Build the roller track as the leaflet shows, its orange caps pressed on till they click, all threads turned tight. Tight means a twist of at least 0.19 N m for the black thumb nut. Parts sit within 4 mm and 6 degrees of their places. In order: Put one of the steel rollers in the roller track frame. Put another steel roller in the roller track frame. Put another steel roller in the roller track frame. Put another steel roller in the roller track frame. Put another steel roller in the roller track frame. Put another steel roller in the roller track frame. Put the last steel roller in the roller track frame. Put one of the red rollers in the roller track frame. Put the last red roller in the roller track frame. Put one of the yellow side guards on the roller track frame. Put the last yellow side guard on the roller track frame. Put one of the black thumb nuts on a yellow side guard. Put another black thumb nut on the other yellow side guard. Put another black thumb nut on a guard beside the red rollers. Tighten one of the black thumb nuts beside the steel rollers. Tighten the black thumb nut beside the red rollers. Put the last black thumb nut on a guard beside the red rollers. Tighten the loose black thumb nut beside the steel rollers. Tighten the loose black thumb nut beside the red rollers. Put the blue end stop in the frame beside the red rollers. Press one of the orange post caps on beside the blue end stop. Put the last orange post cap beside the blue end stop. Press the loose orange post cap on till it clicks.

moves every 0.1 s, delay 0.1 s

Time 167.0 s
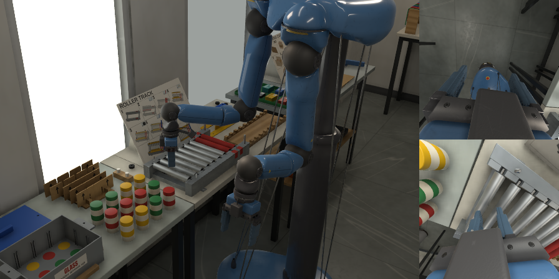C528 R469752668500600500495500600033e544702693 L526738534489599487424500565094e583702601

R510491529500513500500
R515490544500520500500
R518492554500525500500
R520493558501527500500
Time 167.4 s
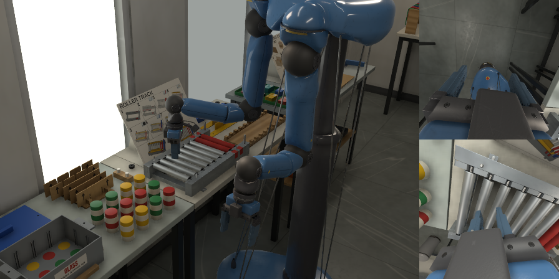C528 R476748686500600499523501597026e554703696 L526738534489599487424500565094e582702601

R519494559501528500500
R519495559501528500500
R520496559501528499500
R520496559501527499500
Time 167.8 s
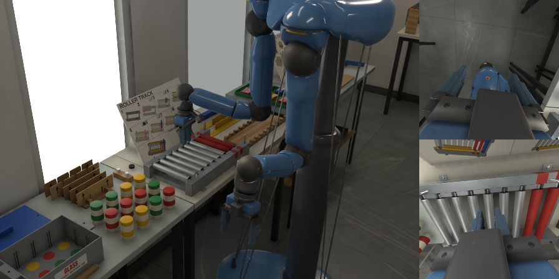C528 R485746712500600499561501579026e562703695 L526738534489599487424500565094e582702601

R519496560501527500500
R519496560501528500500
R519496560501528500500
R519496560501528499500
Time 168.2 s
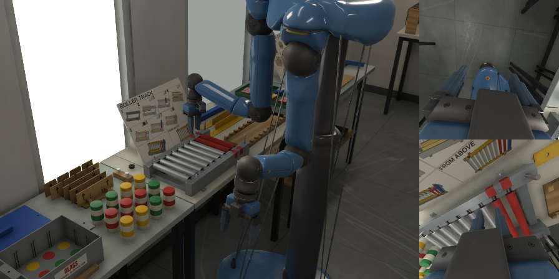C528 R495744737499600499588501547026e559703693 L526738534489599487424500565094e582702601

R520496560501528499500
R519496560501528499500
R519497561501528499500
R520498561501527499500
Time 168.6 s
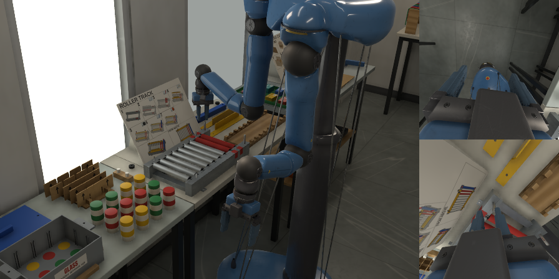C528 R504743763500600499600500506026e551703702 L526738534489599487424500565094e582702601

R520499561501527500500
R519501560501528500500
R519504560501528499500
R519510559501527499500
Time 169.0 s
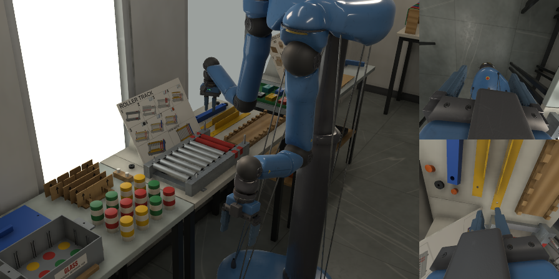C528 R514744789500600499594500465026e546700717 L526738534489599487424500565094e582702601

R517516554501525499500
R512521539501518500500
R506522523501510500500
R502514509
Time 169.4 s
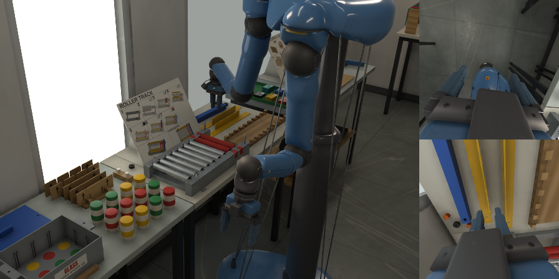C528 R520752806500600499580500440026e545696730 L526738535489599487424500565094e582702601

hold
R500499500
hold
hold
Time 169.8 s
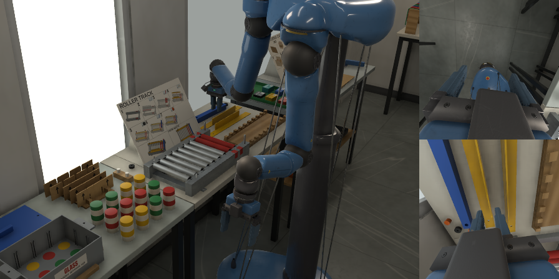C528 R521753806500600500580500440026e545696730 L526738534489599487424500565094e582702601

hold
R500500501
R500500501
hold
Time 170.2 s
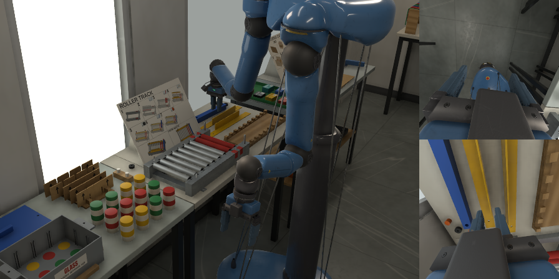C528 R521753807500600500580500440026e545696730 L526738534489599487424500565094e582702601

hold
R500509500
R501519499
R501524499
R501525499
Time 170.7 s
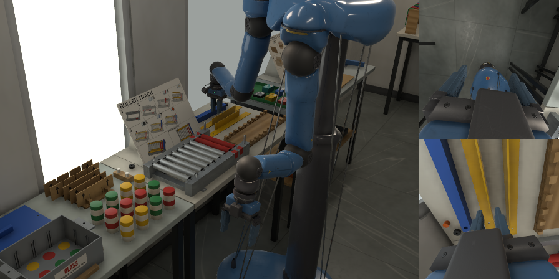C528 R521759806500600500580500440026e545696730 L526738534489599487424500565094e582702601

R500521500
R500516500
R500509500
hold
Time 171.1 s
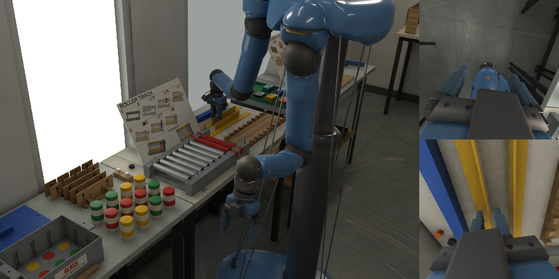C528 R521768806500600500580500440026e544695731 L526738534489599487424500565094e582702601

hold
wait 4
R500500499
hold
hold
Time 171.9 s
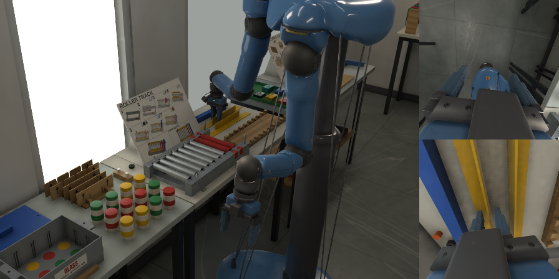C528 R521768806500600500580500440026e544695731 L526738534489599487424500565094e582702601

hold
R501499500500500500474
hold
R500500500
hold
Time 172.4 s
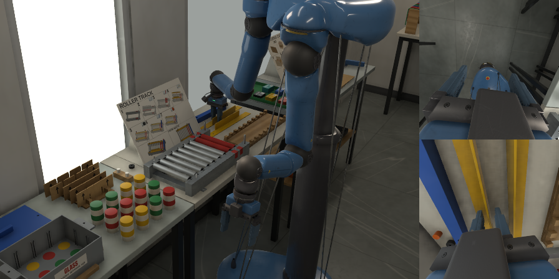C528 R521768806500600500580500440026e544695731 L526738534489599487424500565094e582702601

hold
hold
hold
hold
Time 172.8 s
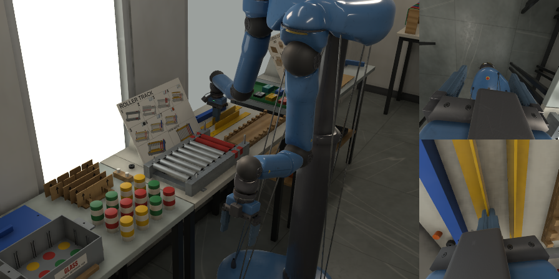C528 R521768806500600500580500440004e544695731 L526738534489599487424500565094e582702601

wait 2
R500485500
R500469499
R500456494
R499450485
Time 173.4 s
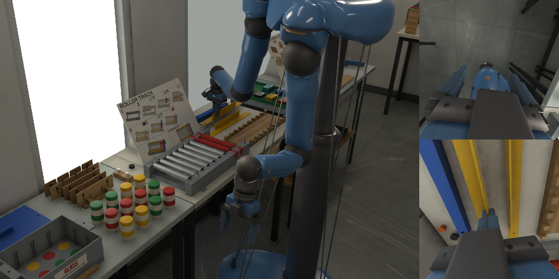C528 R521756805500600500580500440004e545696729 L526738535489599487424500565094e582702601

R497456469
R494466454
R489477445
R485485443
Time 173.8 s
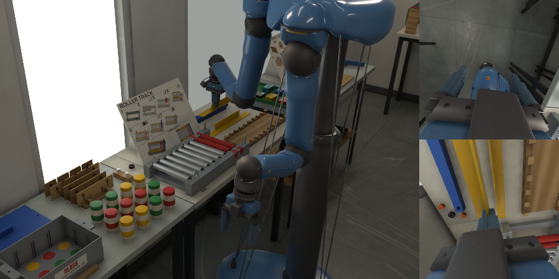C528 R517741787500600500580500440004e547701715 L526738534489599487424500565094e583702601

R482491443
R479495444
R476498444
R473499445
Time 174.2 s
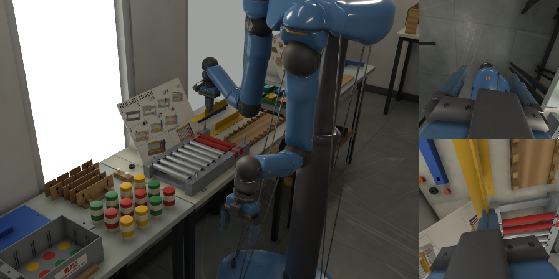C528 R507738763500600500580500440004e552703701 L526738534489599487424500565094e583702601

R471500446
R469501447
R468501448
R468501448
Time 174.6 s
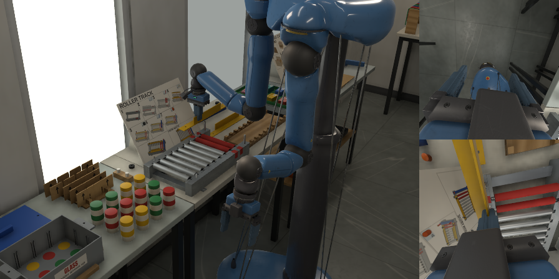C528 R493738740500600500580500440004e556703696 L526738534489599487424500565094e583702601

R467501449
R466501449
R467501448
R468501448
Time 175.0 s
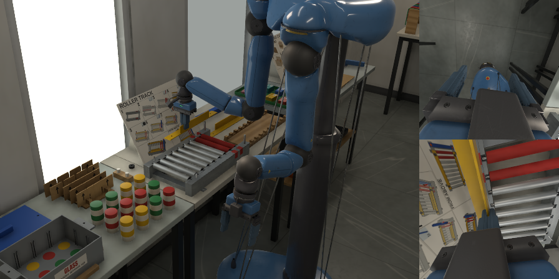C528 R478739718500600500580500440004e552703697 L526738534489599487424500565094e583702601

R469502448
R472504450
R480510461
R488514476
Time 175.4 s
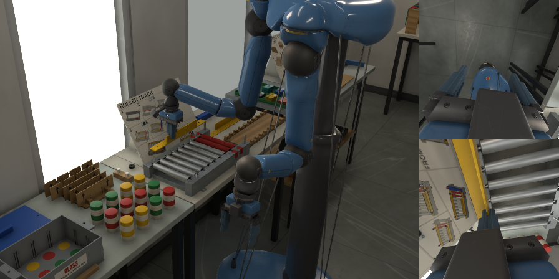C528 R466741698500600500580500440004e544702697 L526738534489599487424500565094e582702601

R495509489
R499502497
R500500499
hold
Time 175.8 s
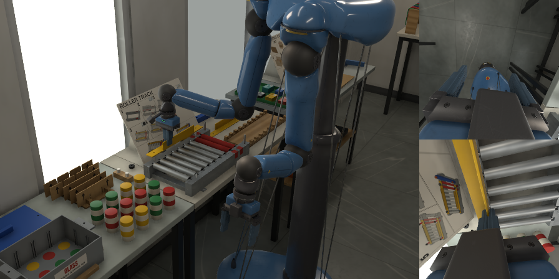C528 R465744696499600500580500440004e543702696 L526738534489599487424500565094e582702601

R500500500501500499500
R500503501
R500506501
R501506500
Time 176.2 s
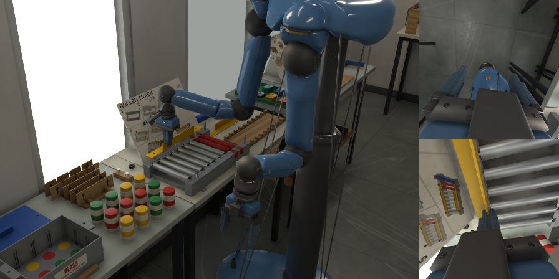C528 R464745696500600500580500440004e543702696 L526738534489599487424500565094e582702601

R501504500
R501502500
R500501500
hold
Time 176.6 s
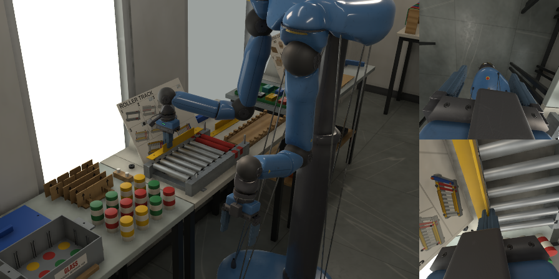C528 R465747696500600500580500440004e543702696 L526738534489599487424500565094e582702601

R500500500
hold
hold
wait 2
R501501501
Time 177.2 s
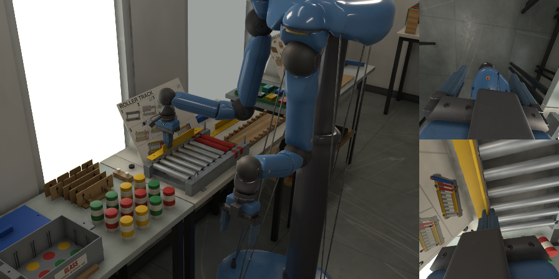C528 R465747696500600500580500440004e543702696 L526738534489599487424500565094e582702601

R501503501
R500504500
R500504500
R500503500
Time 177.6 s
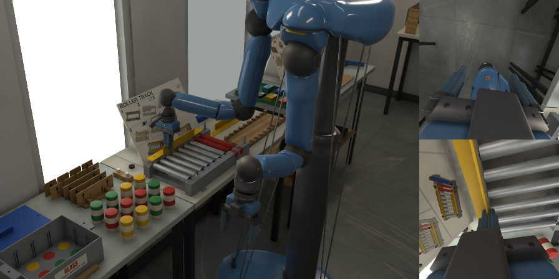C528 R465749696500600500580500440004e543702696 L526738534489599487424500565094e582702601

R501504500
R501504500
R500504500
R500503500
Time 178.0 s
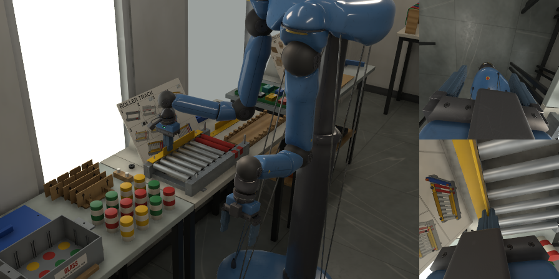C528 R465751696500600500580500440004e544702696 L526738534489599487424500565094e582702601

R500503500
R501504500
R500502500
hold
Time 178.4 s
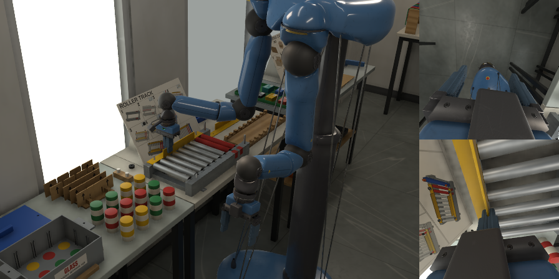C528 R465753696500600500580500440004e544702696 L526738534489599487424500565094e582702601

hold
R500501500500500500517
hold
hold
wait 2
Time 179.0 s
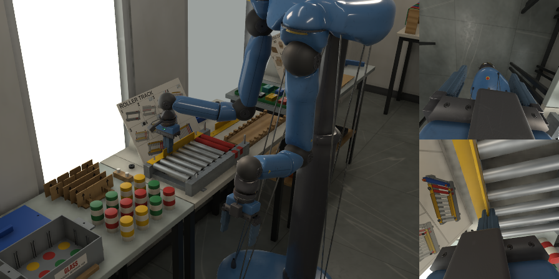C528 R465753696500600500580500440012e544702696 L526738534489599487424500565094e582702601

hold
hold
hold
R503487504
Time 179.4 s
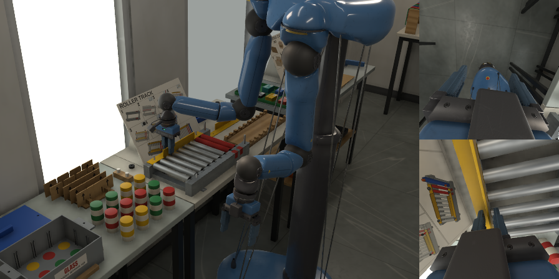C528 R465753696500600500580500440021e544702696 L526738534489599487424500565094e582702601

R506475511500500500505
R514476525
R523484539
R529492548
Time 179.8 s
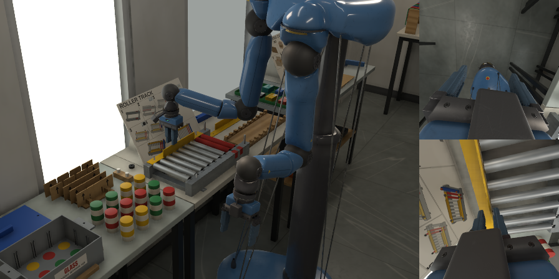C528 R471744706500600500580500440021e549703697 L526738534489599487424500565094e582702601

R530498552
R530500553501501500500
R530500553
R531500553
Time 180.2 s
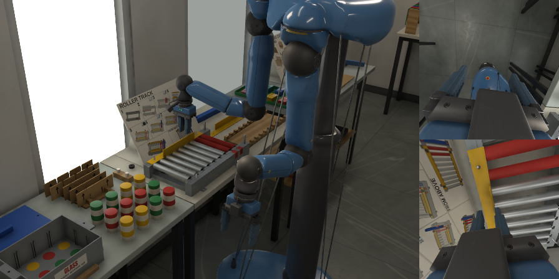C528 R485743729499600500579500439026e556703696 L526738534489599487424500565094e582702601

R531500553500501499500
R530500554
R530500554
R531501554
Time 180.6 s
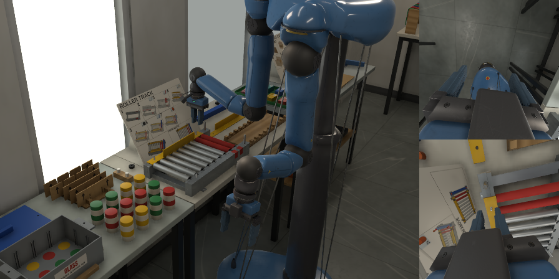C528 R499743751500600499579500439026e554703697 L526738534489599487424500565094e582702601

R531502553501501500500
R530503553
R530506554501501499500
R530510553
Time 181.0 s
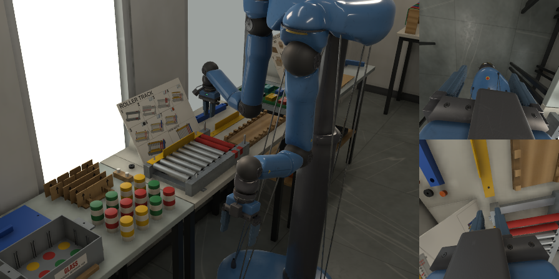C528 R514744774499600499578500438026e550702705 L526738534489599487424500565094e582702601

R528514549
R520518536
R512519522
R506512510
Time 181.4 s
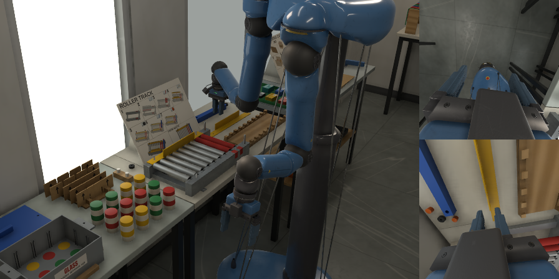C528 R523752790500600499578499437026e549701715 L526738535489599487424500565094e582702601

hold
R500500500501501500500
hold
hold
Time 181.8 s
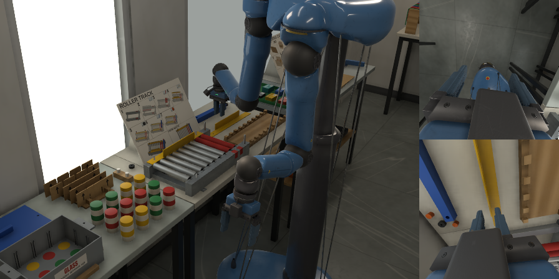C528 R524753790500600500577500437026e549701715 L526738534489599487424500565094e582702601

R500509501500499500500
R501520501500498500500
R501525501
R501526501500499500500
